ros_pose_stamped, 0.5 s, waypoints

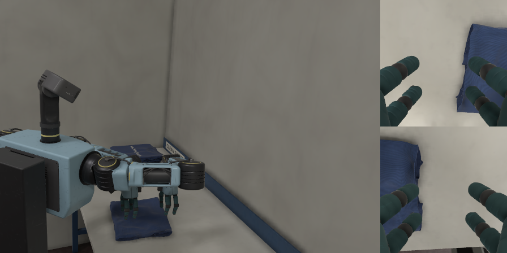R 408 -310 987, 0 0 -100, -71 -70 0, 49, tips 18 -32 131, 19 33 131, -19 33 131, -19 -33 131. L 294 -180 986, 0 1 -100, 71 70 1, 49, tips 19 33 131, 19 -33 131, -19 -32 131, -19 33 131. Base. Camera -800 -867 1750, 89 36 -27, 39 -92 9
right_pose: {position: {x: 0.4082, y: -0.3102, z: 0.9873}, orientation: {x: -0.923, y: 0.385, z: 0.000, w: 0.002}}
right_gripper: {position: 0.0492}
right_thumb: {thumb_x: 0.0182, thumb_y: -0.0325, thumb_z: 0.1306}
right_index: {index_x: 0.0186, index_y: 0.0330, index_z: 0.1311}
right_middle: {middle_x: -0.0186, middle_y: 0.0327, middle_z: 0.1310}
right_ring: {ring_x: -0.0186, ring_y: -0.0328, ring_z: 0.1310}
left_pose: {position: {x: 0.2939, y: -0.1804, z: 0.9863}, orientation: {x: 0.385, y: 0.923, z: 0.003, w: 0.000}}
left_gripper: {position: 0.0491}
left_thumb: {thumb_x: 0.0187, thumb_y: 0.0328, thumb_z: 0.1312}
left_index: {index_x: 0.0186, index_y: -0.0325, index_z: 0.1310}
left_middle: {middle_x: -0.0186, middle_y: -0.0325, middle_z: 0.1311}
left_ring: {ring_x: -0.0186, ring_y: 0.0331, ring_z: 0.1313}
base: {forward: 0.0000, left: 0.0000, turn_left: 0.000}

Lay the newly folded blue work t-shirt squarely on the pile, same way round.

right_pose: {position: {x: 0.4120, y: -0.3091, z: 0.9863}, orientation: {x: -0.923, y: 0.385, z: 0.002, w: -0.001}}
right_thumb: {thumb_x: 0.0182, thumb_y: -0.0326, thumb_z: 0.1306}
right_index: {index_x: 0.0186, index_y: 0.0333, index_z: 0.1311}
right_middle: {middle_x: -0.0186, middle_y: 0.0331, middle_z: 0.1310}
right_ring: {ring_x: -0.0186, ring_y: -0.0332, ring_z: 0.1310}
left_pose: {position: {x: 0.2978, y: -0.1790, z: 0.9854}, orientation: {x: 0.385, y: 0.923, z: 0.001, w: -0.002}}
left_gripper: {position: 0.0493}
left_thumb: {thumb_x: 0.0186, thumb_y: 0.0327, thumb_z: 0.1312}
left_index: {index_x: 0.0186, index_y: -0.0329, index_z: 0.1310}
left_middle: {middle_x: -0.0186, middle_y: -0.0328, middle_z: 0.1311}
left_ring: {ring_x: -0.0186, ring_y: 0.0336, ring_z: 0.1314}
base: {forward: 0.0015, left: 0.0009, turn_left: 0.000}
